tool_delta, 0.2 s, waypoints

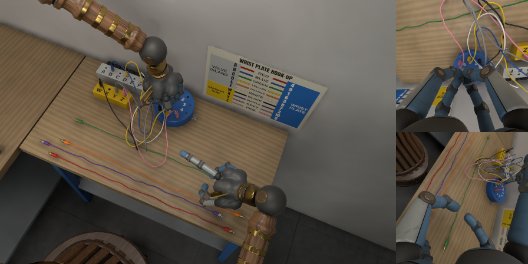R 80 1080 369, -54 73 43, 57 -6 82, 22, tips 0 -21 163, 146 0 157, 0 21 163, -146 0 157. L -60 1057 661, 12 99 2, -97 13 -22, 8, tips 0 15 178, 13 0 179, 0 -12 178, -14 0 179. Base. Camera 1243, 4 89 45, 100 -5 0

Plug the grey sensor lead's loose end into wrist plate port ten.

R481493495504483497499t500500500i500500500m500500500r501500500 L464494501500494496492t500486492i478500486m500521486r522500486 B500500500
